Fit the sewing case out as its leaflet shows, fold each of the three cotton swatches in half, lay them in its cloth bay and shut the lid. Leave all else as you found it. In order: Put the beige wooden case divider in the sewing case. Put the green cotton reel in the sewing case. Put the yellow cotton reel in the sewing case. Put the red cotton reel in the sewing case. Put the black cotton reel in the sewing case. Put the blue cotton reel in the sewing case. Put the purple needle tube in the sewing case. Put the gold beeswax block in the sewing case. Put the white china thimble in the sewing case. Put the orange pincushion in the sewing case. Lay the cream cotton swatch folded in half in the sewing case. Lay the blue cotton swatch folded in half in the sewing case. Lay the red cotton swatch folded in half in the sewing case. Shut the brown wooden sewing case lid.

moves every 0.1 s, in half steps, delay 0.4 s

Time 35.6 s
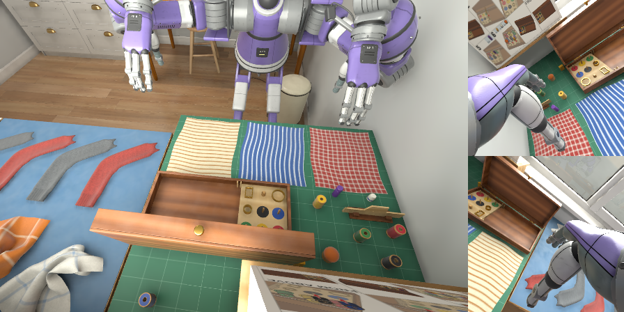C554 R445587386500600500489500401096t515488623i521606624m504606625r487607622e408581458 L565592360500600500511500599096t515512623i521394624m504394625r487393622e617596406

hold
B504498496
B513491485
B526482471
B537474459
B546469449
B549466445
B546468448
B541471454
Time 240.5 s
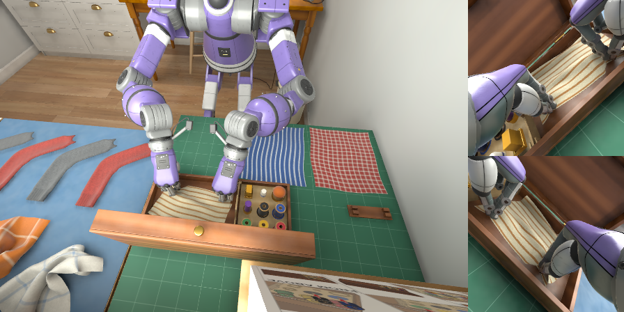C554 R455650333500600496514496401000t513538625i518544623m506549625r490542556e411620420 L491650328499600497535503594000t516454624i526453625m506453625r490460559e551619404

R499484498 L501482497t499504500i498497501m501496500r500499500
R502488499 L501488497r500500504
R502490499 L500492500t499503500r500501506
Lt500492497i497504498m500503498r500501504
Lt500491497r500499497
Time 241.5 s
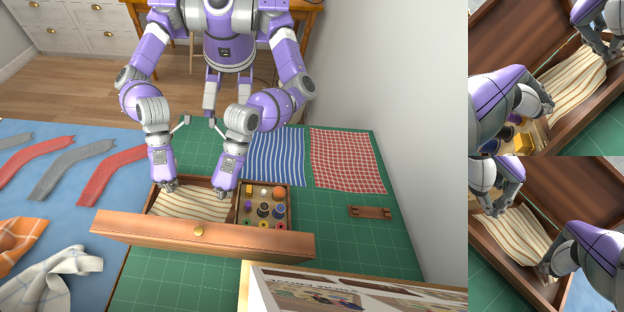C554 R455644332500600496514496401000t513538625i518544623m506549625r490543556e411618418 L491644327499600497535503594000t516456624i524449626m506451625r490458558e551616403

L499500498t500503500i500498501m500495501r500501502
L498502497500498500500t500513501i501488502m500486502r500501504
L494502494500496500500t500520501i502482501m500479502r500501505
L494502494502494499500t500518501i501482501
L493504493502494499500i499491499m500491500
L493506493500494500500t500504500
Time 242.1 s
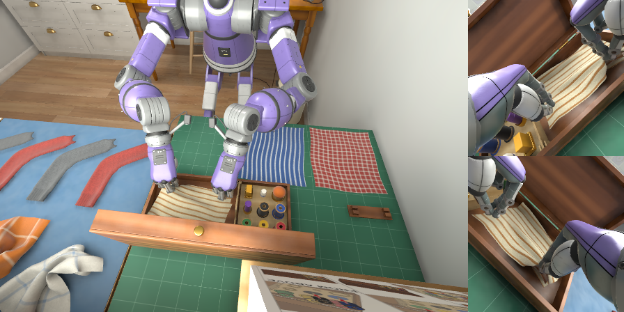C554 R455644332500600496514496401000t513538625i518544623m506549625r490543556e411618418 L490644327499600497535503594000t516457623i524447626m506448625r490459561e551616403

L494510494500496500500
L495510496500496500500t499499500m501501499
L496512498
L499514498
L500512500
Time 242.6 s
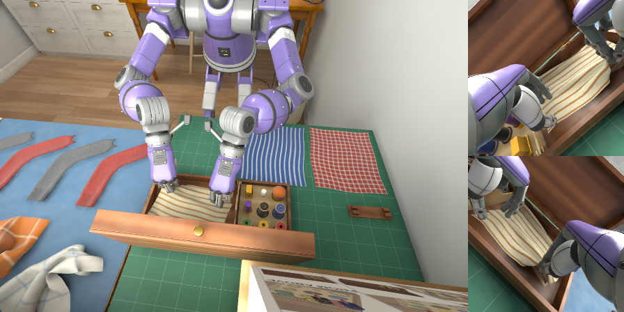C554 R455644332500600496514496401000t513538625i518544623m506549625r490543556e411618418 L489646325500600497530503595032t516477624i524430626m506429626r490460566e548615402

L500508500
hold
L500502500
hold
hold
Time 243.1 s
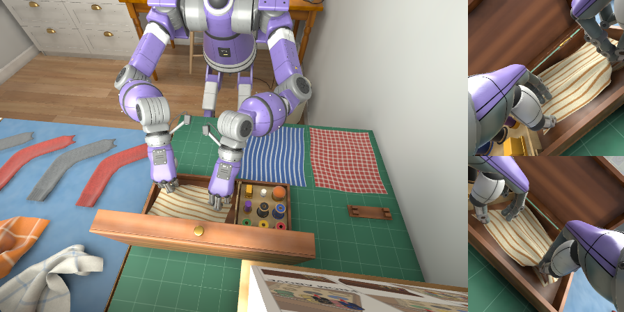C554 R455644332500600496514496401000t513538625i518544623m506549625r490543556e411618418 L488649325500600498528502596031t515476624i524430626m507430625r490460566e547617402

L500502500
L500506500
L500510500
L500510500
L500508500
L500506500
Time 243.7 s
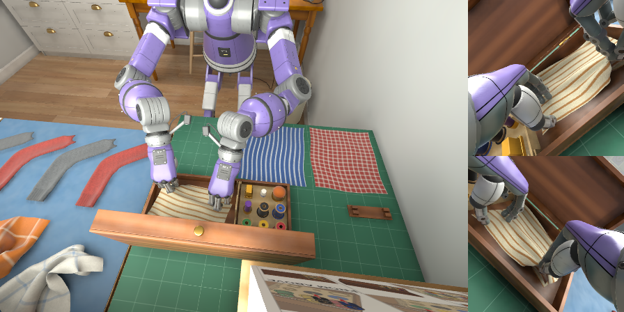C554 R455644332500600496514496401000t513538625i518544623m506549625r490543556e411618418 L488649325500600498528502596031t515476624i524430626m507430625r490460566e547617402

Li499500499
hold
Lt501501500
hold
Lt501498500i501501500m500503500
Lt500496500i501503500m500505500
hold
Lt500496500i500504500m500504500
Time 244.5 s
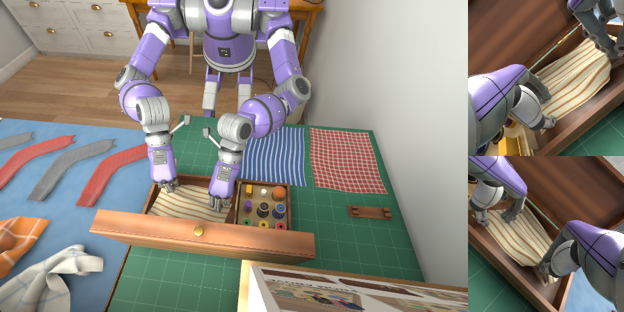C554 R455644332500600496514496401000t513538625i518544623m506549625r490543556e411618418 L488651325500600498529502596031t515476624i523430625m507430625r490460566e547617403

Lt501495500i500504500m500502500
Lt501497499i499500500
Lt501492499i499502500m500503499r500500498
Lt501491498i499502500m500505499r500500497
L502506499
Lt501495499i500503499r500500497
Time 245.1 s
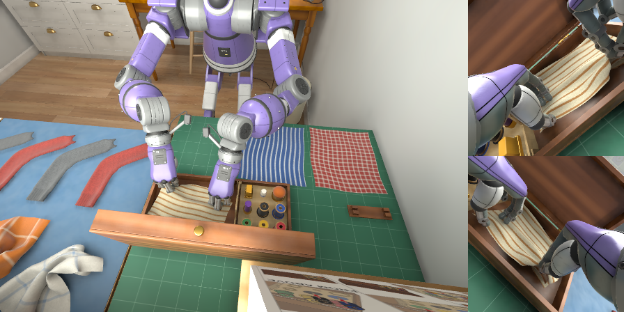C554 R455644333500600496514496401000t513538625i518544623m506549625r490543556e411618418 L488651325500600498529502596023t514473624i524435625m507436625r490460566e547617403

Lm500502500r500500497
Lt500500501m500501500
Lt500502501i500500501r500499497
Lt499503501m500499501r500499499
Lr500499500
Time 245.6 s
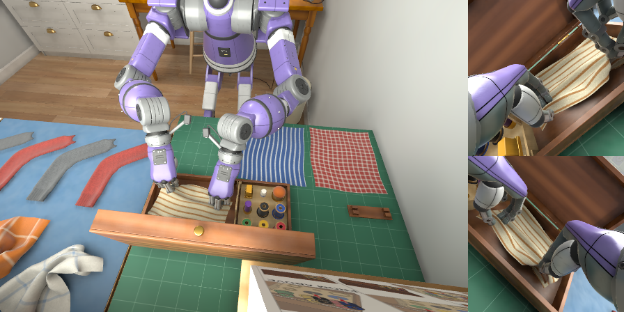C554 R455644332500600496514496401000t513538625i518544623m506549625r490543556e411618418 L488651325499600497529503596010t516464623i523437624m507441624r490460562e547618403

Lr500500502
Lr500500503
Lt500502501
Lr500500502
Lr500501502
hold
